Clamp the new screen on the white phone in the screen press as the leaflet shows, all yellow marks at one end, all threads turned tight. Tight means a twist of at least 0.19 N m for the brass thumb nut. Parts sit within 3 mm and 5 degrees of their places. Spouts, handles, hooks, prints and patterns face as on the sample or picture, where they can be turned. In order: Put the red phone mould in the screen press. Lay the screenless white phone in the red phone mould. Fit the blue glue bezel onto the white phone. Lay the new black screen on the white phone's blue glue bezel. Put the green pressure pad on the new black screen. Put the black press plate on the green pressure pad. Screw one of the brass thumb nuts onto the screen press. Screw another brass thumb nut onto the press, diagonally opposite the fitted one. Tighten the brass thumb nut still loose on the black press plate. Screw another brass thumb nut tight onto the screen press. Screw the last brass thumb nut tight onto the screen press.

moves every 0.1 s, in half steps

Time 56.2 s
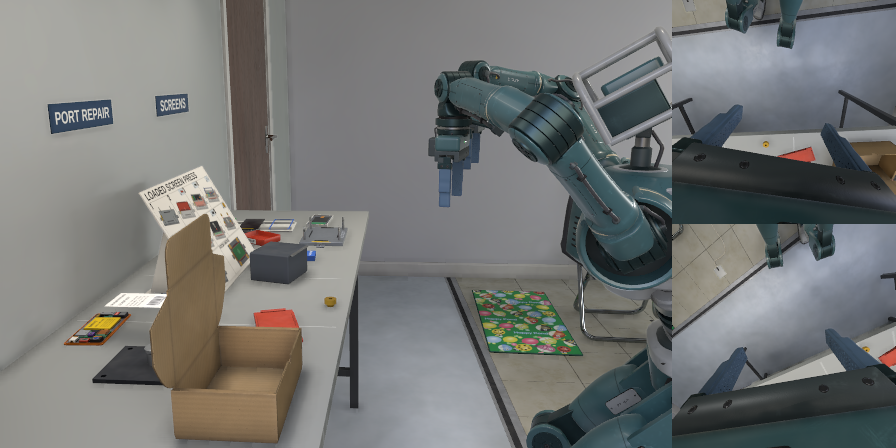C513 R583551625500600499462500408110e648511659 L556558548499600500462500407110e577517477

hold
B503501502
B511503506
B522506511
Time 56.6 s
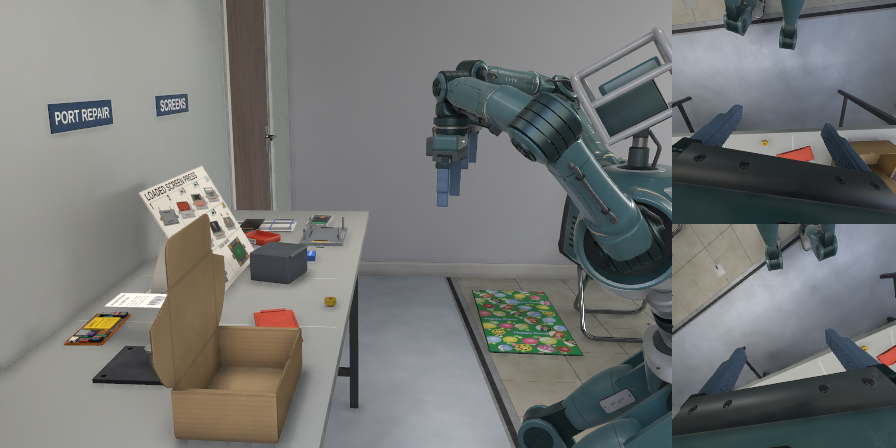C513 R579551624500600499463499407110e646511659 L554558547499600500463500407110e576517477

B533510517
B543514522
B551516526
B557518530
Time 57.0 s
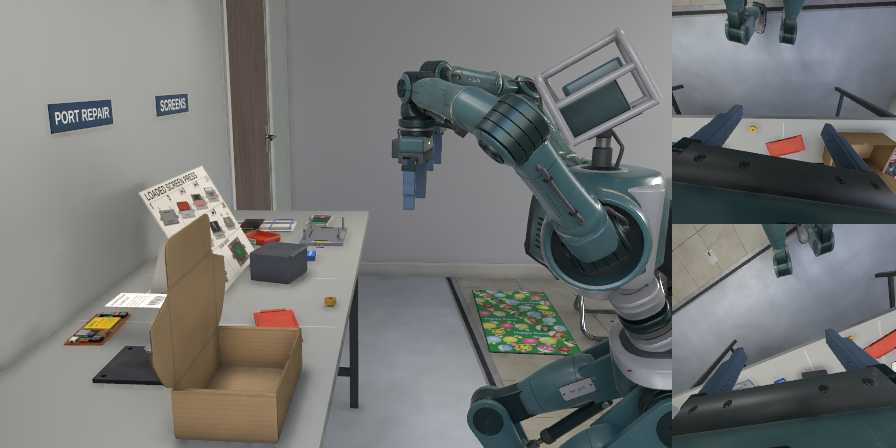C513 R555551620500600499469499405110e622511659 L534558541499600500470500405110e563517473

B561519532
B564521534
B564521534
B563521533
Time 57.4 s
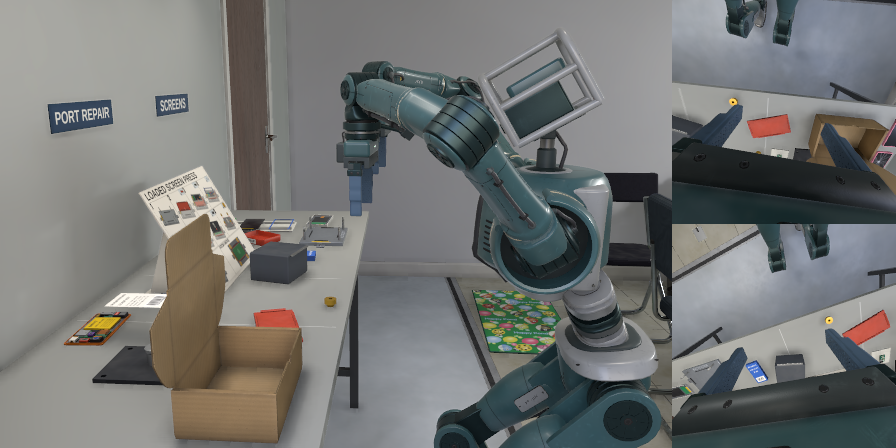C513 R520551610500600499479500402110e584511656 L508558530499600500479500402110e543517466

B560519531
B554517529
B547515525
B538512520
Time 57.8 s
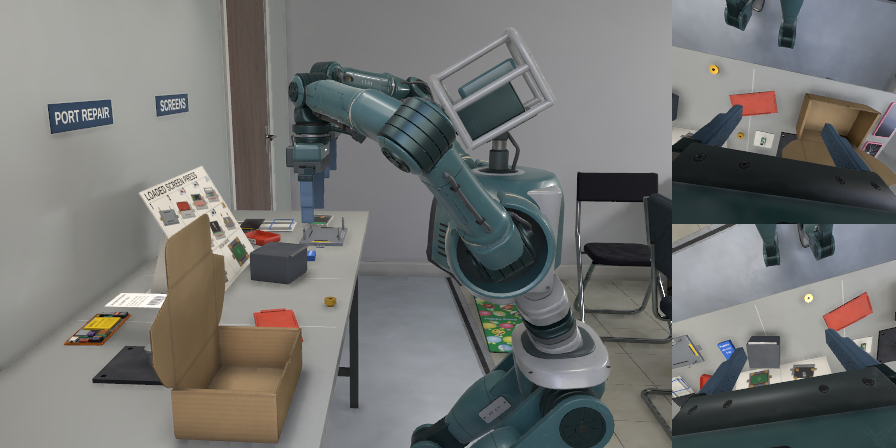C513 R493551600501600500487500401110e550511651 L487558519499600500487500401110e527517457

B529509515
B518505510
B507502504
hold
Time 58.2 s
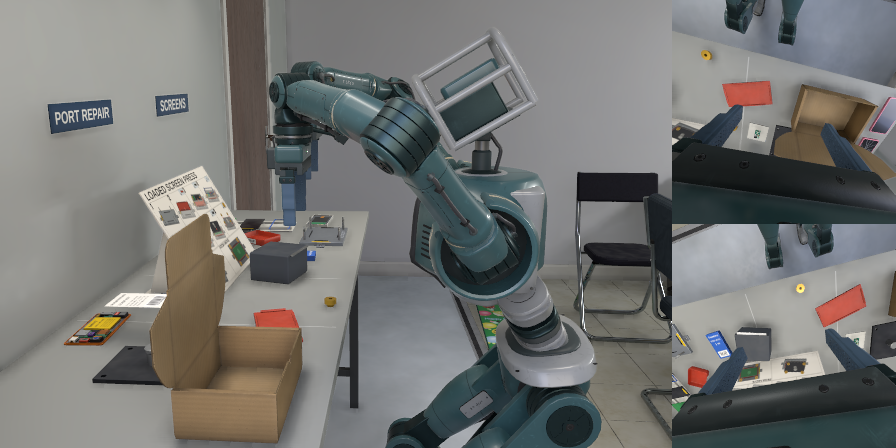C513 R485551597501600500489500401110e538511648 L481558516499600500490500401110e521517454

hold
hold
hold
R497510492 L493496490500496500500
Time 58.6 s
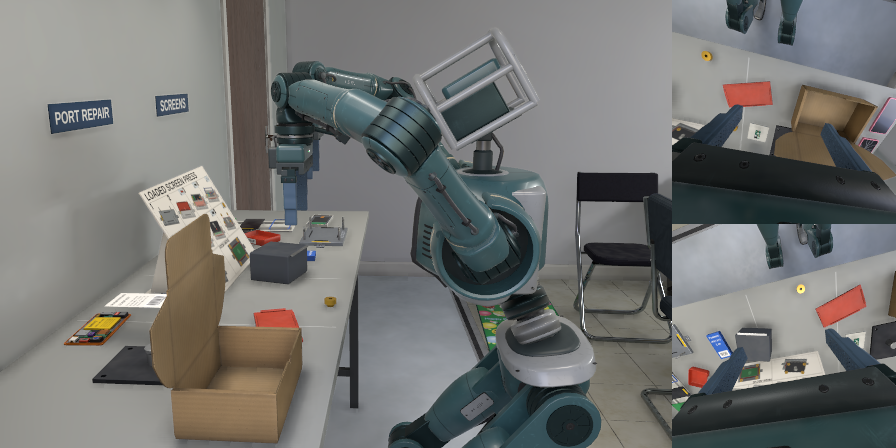C513 R485551597500600499489499401110e539511648 L481558516499600500490500401110e521517454

R493520479500502500488 L483492478501492501500
R485540461500512500500 L465488455500482503500
R479558444500524500500 L451482436501472504500
R475572431500538500500e465494450 L441476420503460506500e512510479
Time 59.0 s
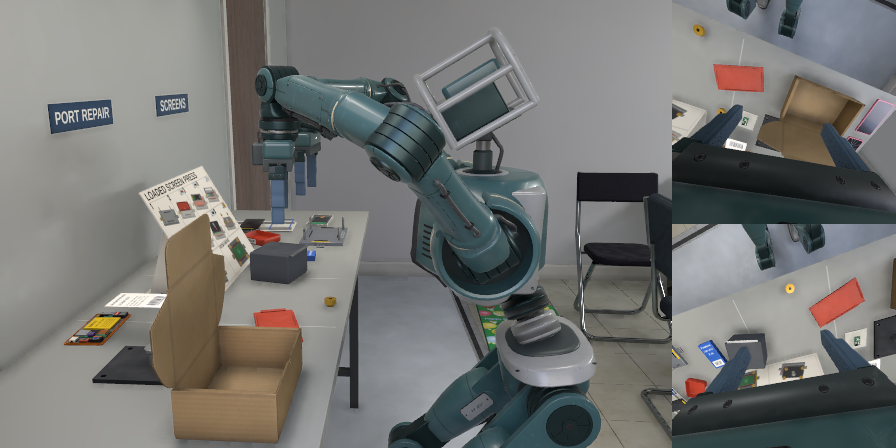C513 R482561587500600500477500403098e534511644 L473555505497600501506501400110e522519451

R472580425500550500500e462494435 L434474410504450507500e512506481
R472580423500558500500e459498430 L431472410504446507500e508506489
R472580423500564500500e459502424 L432472412504446507500e501504493
R471580421500568500500e459506419 L432474412504450507500e497504500
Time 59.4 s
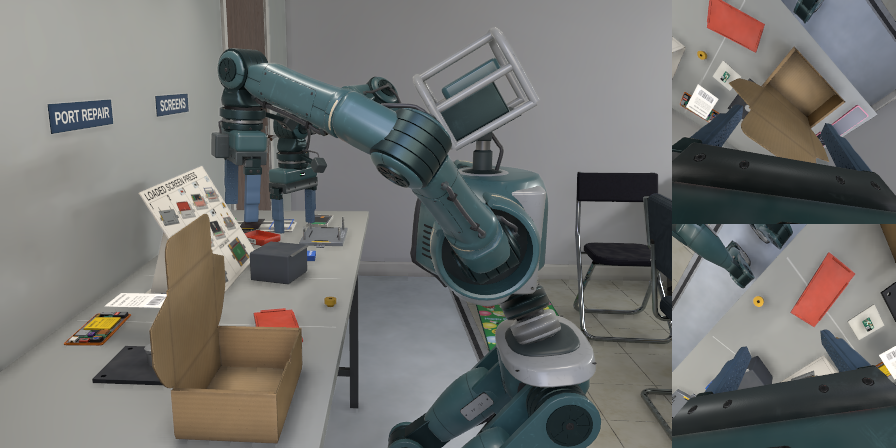C513 R477576573501600500443501418098e526510629 L461550488493600502539505408110e523520448

R471580421499568501500e462512416 L435476417504456507500e493502504
R471582421499566501500e462520413 L445480430504464507500
R471582424499564501500e463528411 L457482444503474506500
R475586431500558500500e461542426 L470488462503484503500
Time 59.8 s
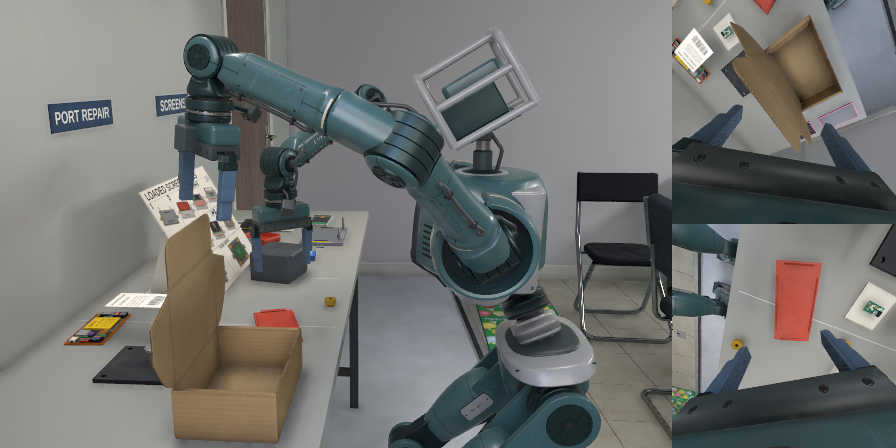C513 R470596555500600500409500459098e518514610 L449545472487599503563511423110e521521449

R478586442500548500500e453558451 L481494479500492500500
R485578463499534501500e457556478 L491496492
R493566482499522501500e469546495
R497544494500512503500e479530505
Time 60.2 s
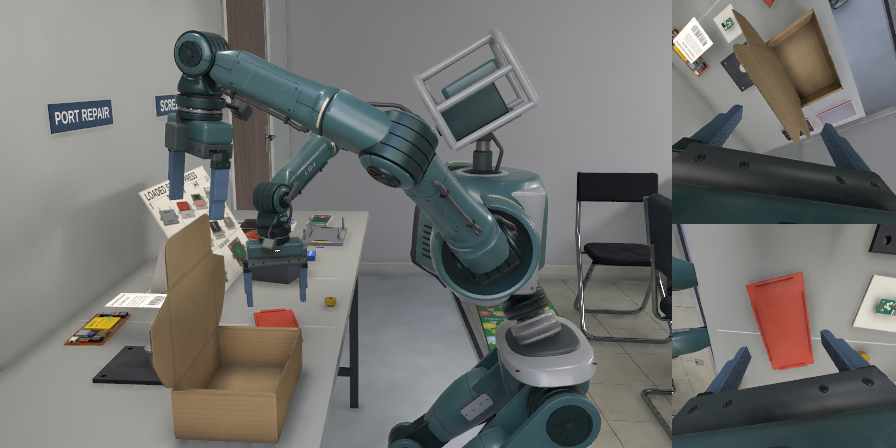C513 R467611548500600500402501480098e509526603 L447544470488599503565510424110e520521451

R500528497e486520506
R500512500
hold
hold
R500500500
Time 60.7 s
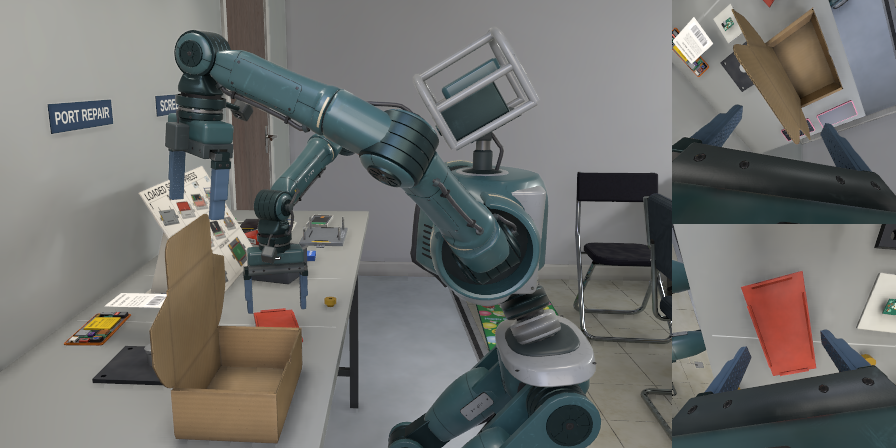C513 R467614548500600500402500481098e507528604 L447544470488599503565510424110e520521451

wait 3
R500510500
R500520500
R499532501499498499500
R497536500e486526503
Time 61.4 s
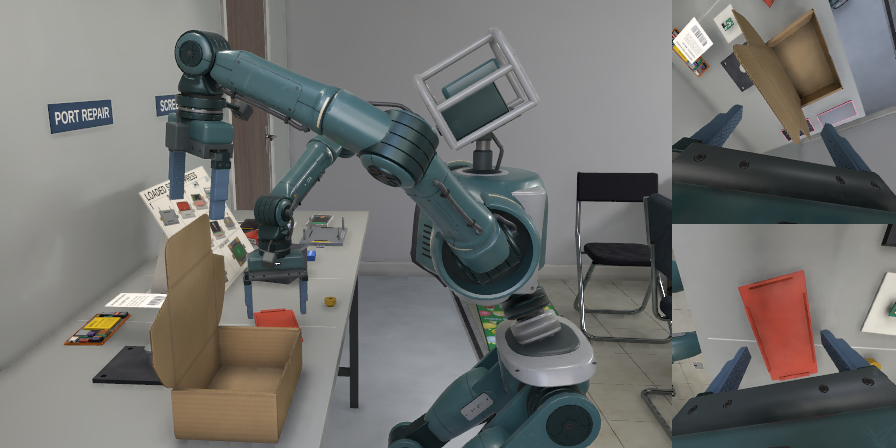C513 R467618548500600500402500481098e506530604 L447544470488599503564510424110e520521451

R499532499e486526506
R500520497e489520506
R500508500
hold
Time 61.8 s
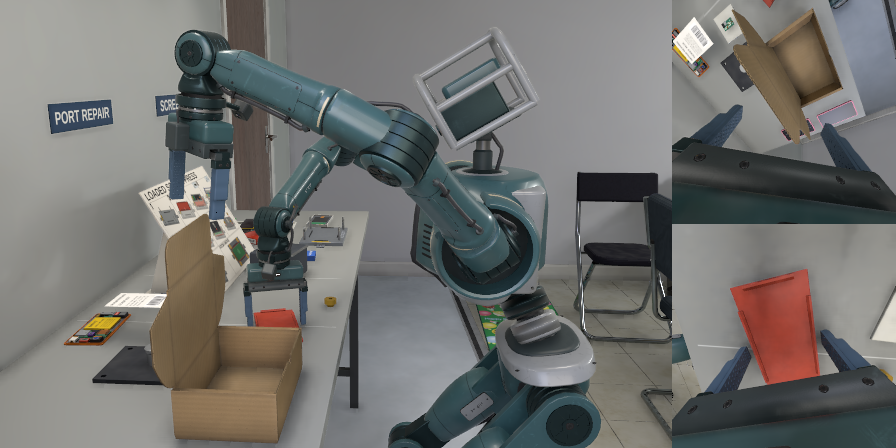C513 R467623548500600500402500480098e504534604 L447544470488599503564510424110e520521451

R500500500
R500500500500500500484
hold
hold
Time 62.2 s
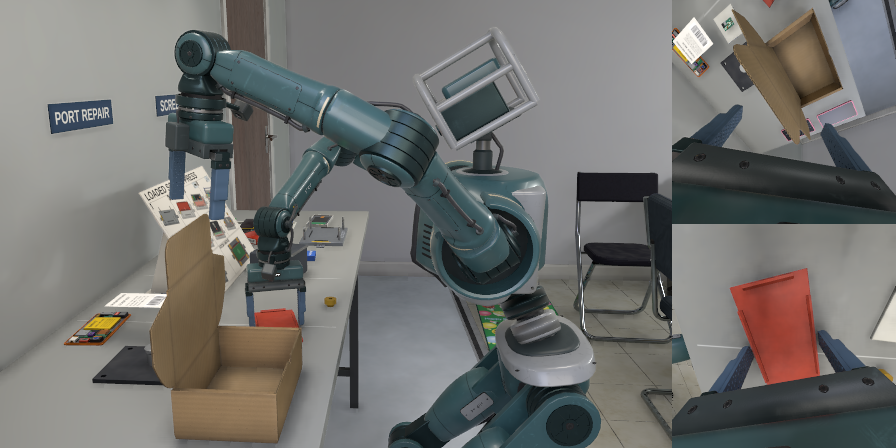C513 R467623548500600500402500480087e504534605 L447544470488599503564510424110e520521451

hold
hold
R500500500500500500495
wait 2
R500488500
R500470500
R500442500500502500500
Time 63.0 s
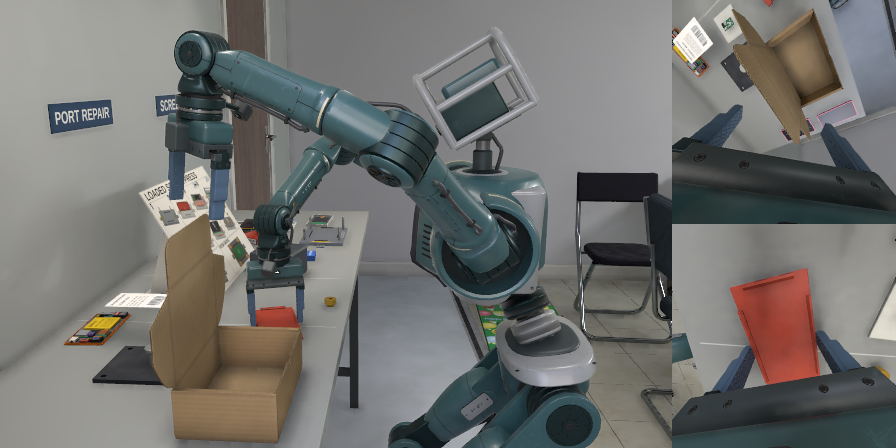C513 R467620548500600500402500480086e504533605 L447544470488599503565510424110e520521451

R504418501
R523408511500504500500
R547418521500504500500
R575448532501504501500e546440545
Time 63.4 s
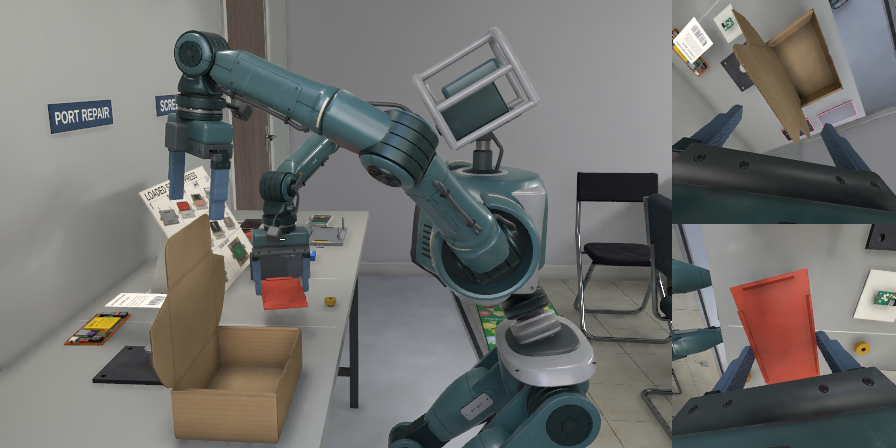C513 R472603550500600499401500483086e510524610 L447544470488599503565510424110e520521451

R594476541501506501500e550442549
R605492547501506499500e553448552
R605498547500506497500e550458549
R601502545501506499500
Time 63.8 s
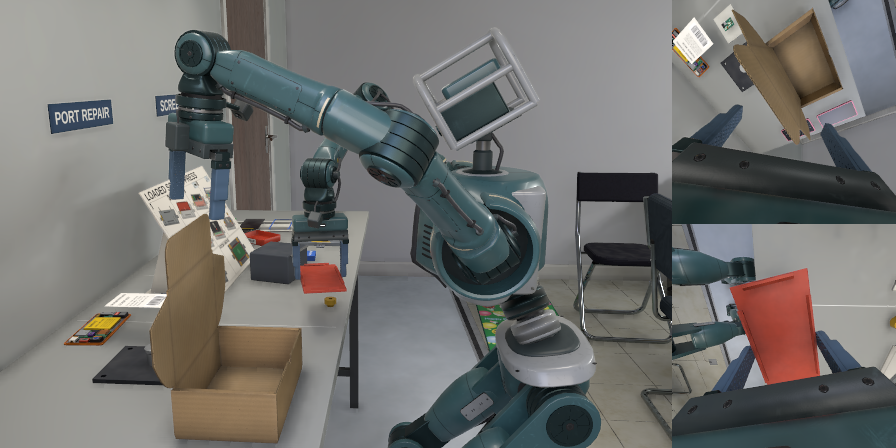C513 R490600558500600500401500486086e521513621 L447544470488599503564510424110e520521451

R598500543500504500500
R583500536500502500500
R565500530
R543500519501502499500
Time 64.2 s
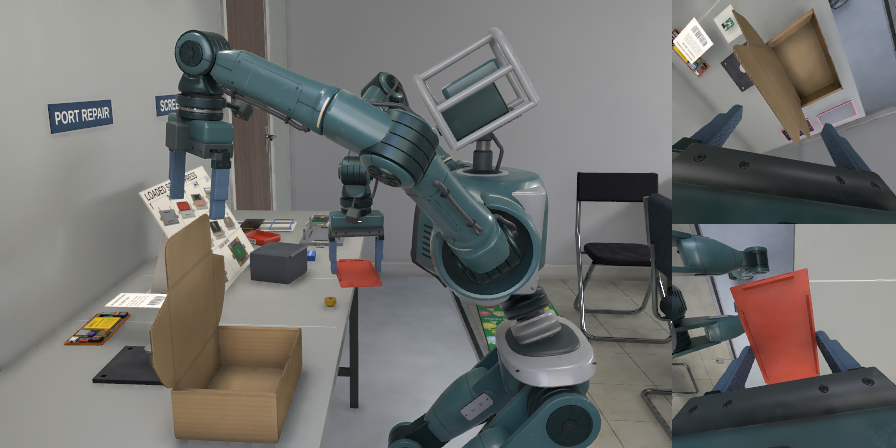C513 R509600566499600500401499489086e530507629 L447544470488599503564510424110e520521451

R526498511
R513498504
hold
R500500500
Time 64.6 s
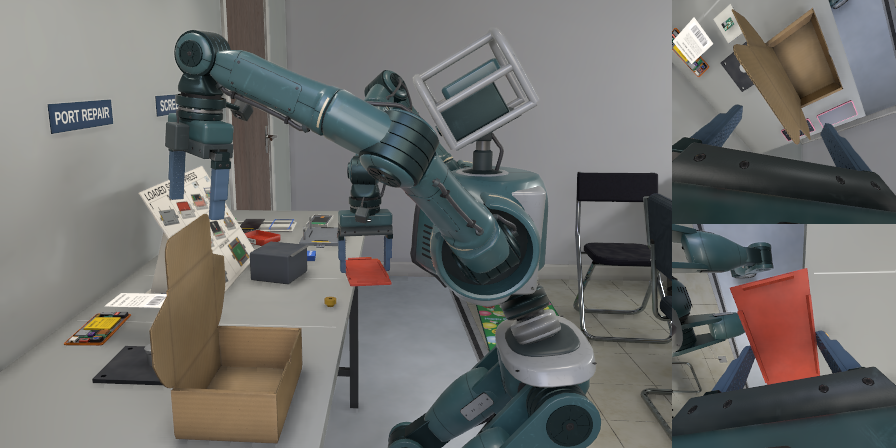C513 R514600568500600500401500490086e531506630 L447544470488599503565510424110e520521451

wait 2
B500499500
B500497500
B500494500
B501492500
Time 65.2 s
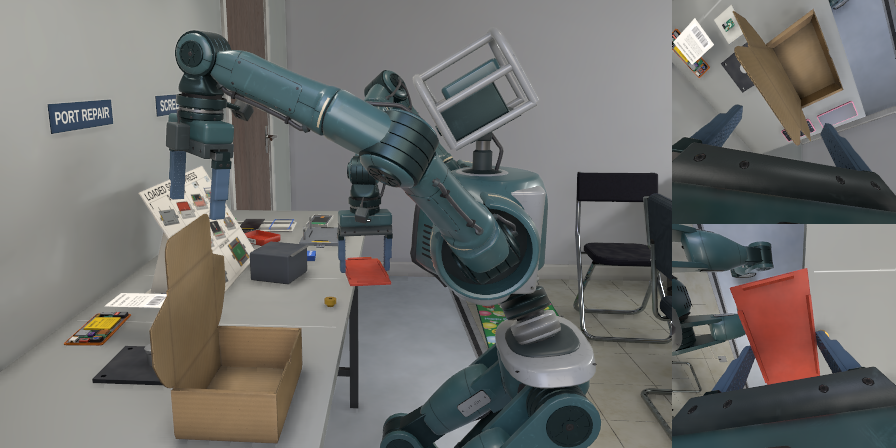C513 R514600569500600500401500490086e531507631 L447544471488599503565510424110e520521452

B502490500
B502488500
B502486500
B503483500
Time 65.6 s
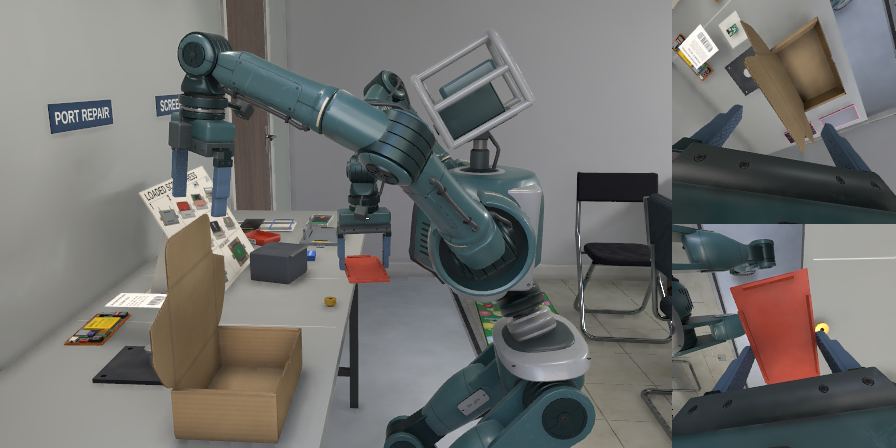C513 R514600574500600500401500490086e531507636 L447544476488599503564510424110e520521457

B504481500
B504479500
B504477500
B504476500
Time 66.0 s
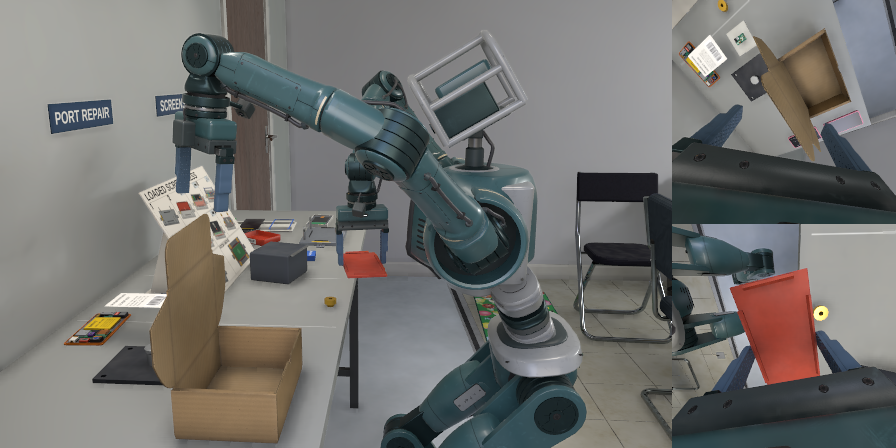C513 R513600583500600500401500490086e530507645 L446544485488599503565510424110e519521466

B504474500
B504472500
B505470500
B505469500
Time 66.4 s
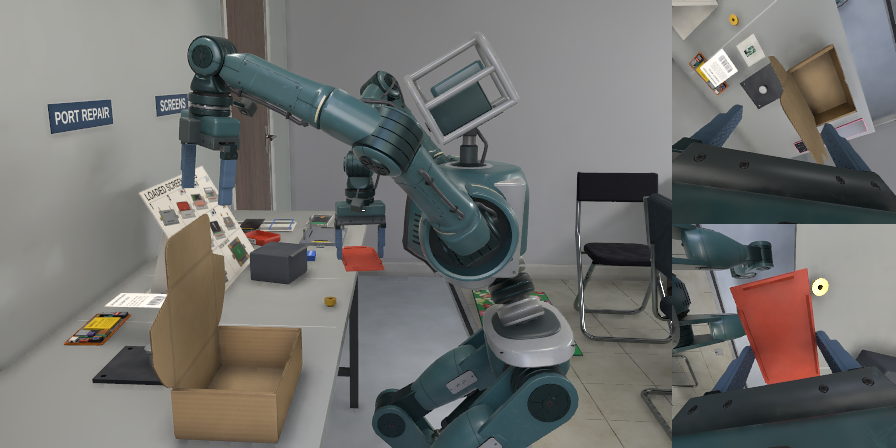C513 R513600595500600500401500490086e530507657 L446544497488599503564510424110e518521478

B506468500
B506467500
B506464500
B506463500
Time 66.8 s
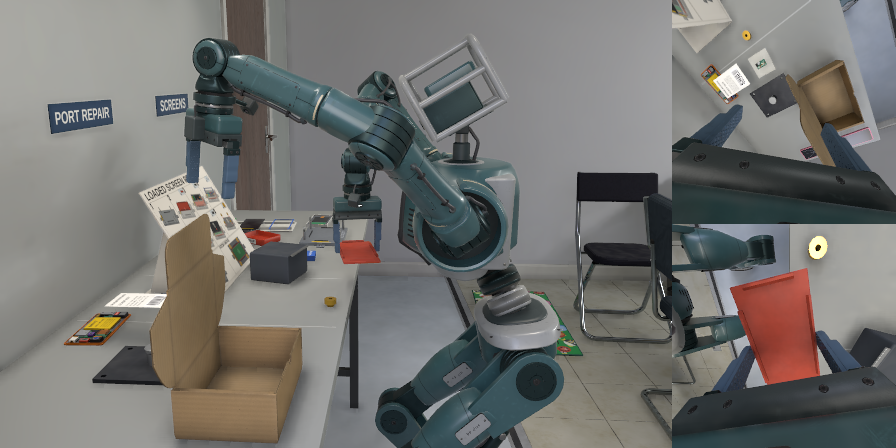C513 R511600609500600500401500490086e529507671 L445544511488599503565510424110e517521492

B506462500
B506462501
B507461501
B507460500
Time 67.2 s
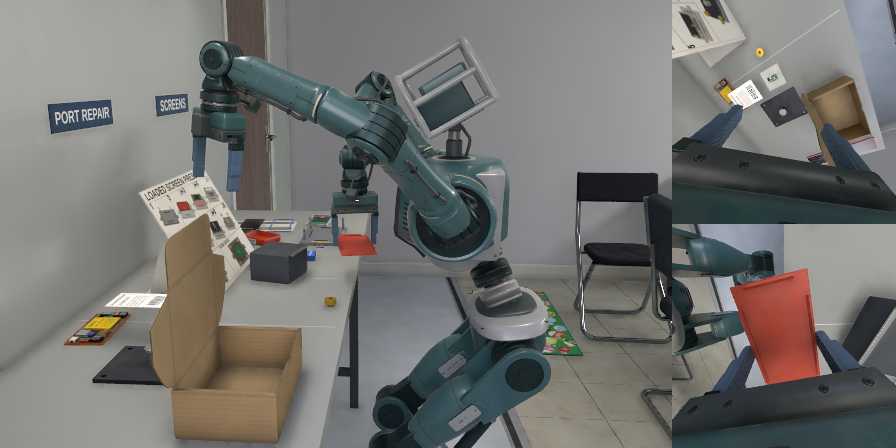C513 R511600626500600500401500489086e528507688 L444544527488599503565510424110e517521509

B507460500
B507459500
B507459500
B507458500
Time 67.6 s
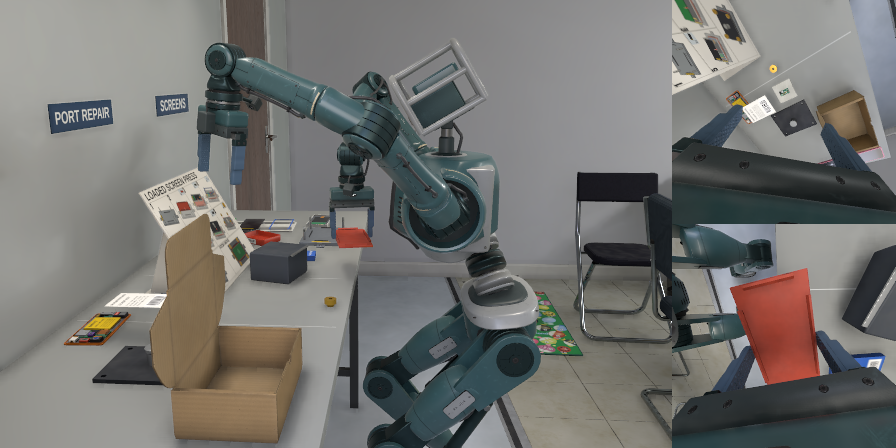C513 R509600643500600500401500490086e526507705 L443544545488599503565510424110e515521526

R500498500 B507458500
B507459500
B506459500
B506459500
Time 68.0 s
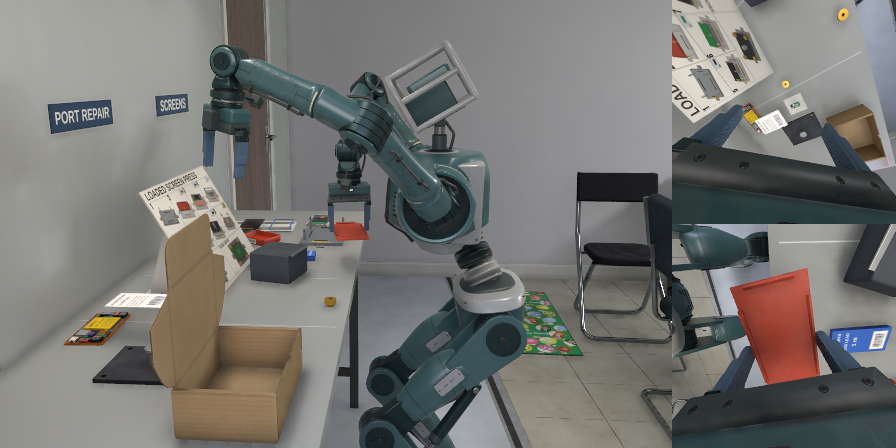C513 R508600661500600500401500490086e525507723 L442544563488599503565510424110e514521544

B507459500
B507461500
B507461500
B506461500
